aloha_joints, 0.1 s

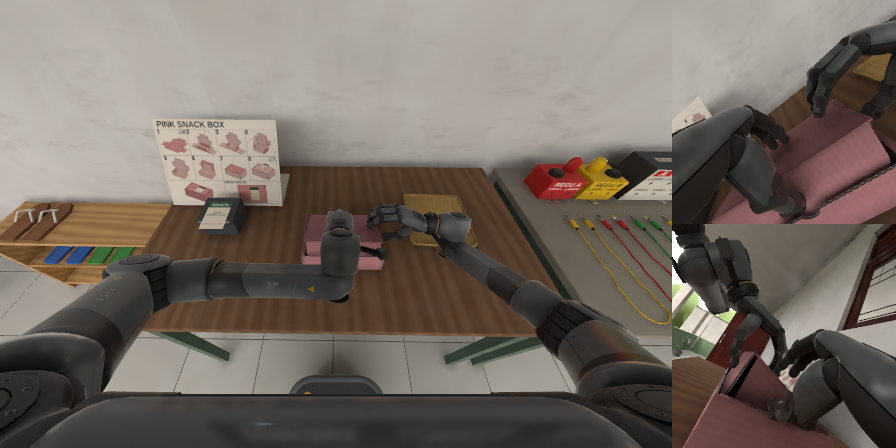R joints 25 43 -46 62 -21 74 69, 525 -123 890, -3 83 -55, 17 55 82, 42, tips 18 25 122, 27 84 125, 6 84 125, -16 83 121. L joints 45 34 -79 116 -2 -88 93, 499 -21 899, 24 0 -97, -97 -2 -24, 67, tips 15 -6 123, 27 -87 125, 6 -91 125, -16 -88 121. Torso joints 678. Base. Head 0 52. Camera 122 0 1427, 62 0 -78, 0 -100 0
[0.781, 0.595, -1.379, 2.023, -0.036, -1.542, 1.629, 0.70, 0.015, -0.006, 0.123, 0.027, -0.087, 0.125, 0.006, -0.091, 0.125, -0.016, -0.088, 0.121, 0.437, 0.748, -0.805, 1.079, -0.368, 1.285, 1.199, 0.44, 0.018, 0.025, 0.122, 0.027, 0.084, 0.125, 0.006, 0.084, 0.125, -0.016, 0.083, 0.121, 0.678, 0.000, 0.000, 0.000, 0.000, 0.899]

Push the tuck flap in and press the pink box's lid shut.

[0.770, 0.593, -1.406, 2.002, -0.093, -1.524, 1.655, 0.57, 0.017, -0.012, 0.123, 0.027, -0.086, 0.125, 0.006, -0.089, 0.125, -0.017, -0.087, 0.121, 0.442, 0.727, -0.815, 1.044, -0.367, 1.296, 1.186, 0.76, 0.016, -0.005, 0.123, 0.027, 0.084, 0.125, 0.006, 0.084, 0.125, -0.016, 0.084, 0.121, 0.677, 0.000, 0.000, 0.000, -0.001, 0.900]
